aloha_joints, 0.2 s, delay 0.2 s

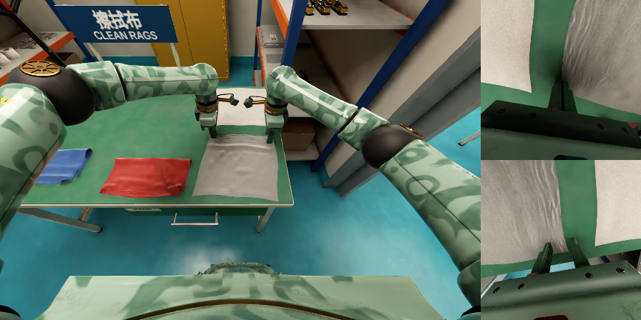R joints 78 16 -68 70 104 -118 -1, 590 -108 813, -1 0 -100, 100 -1 -1, 34. L joints 102 14 -111 65 125 -86 -15, 599 102 814, -2 0 -100, -100 -1 2, 2. Torso joints 242. Base. Head 0 56. Camera 178 0 1264, 56 0 -83, 0 -100 0
[1.779, 0.248, -1.929, 1.140, 2.173, -1.498, -0.267, 0.02, 1.369, 0.288, -1.189, 1.228, 1.809, -2.061, -0.024, 0.31, 0.242, 0.000, 0.000, 0.000, 0.000, 0.979]

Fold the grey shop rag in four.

[1.776, 0.247, -1.930, 1.136, 2.172, -1.497, -0.270, 0.00, 1.362, 0.298, -1.191, 1.254, 1.801, -2.055, -0.013, 0.23, 0.242, 0.000, 0.000, 0.000, 0.001, 0.979]
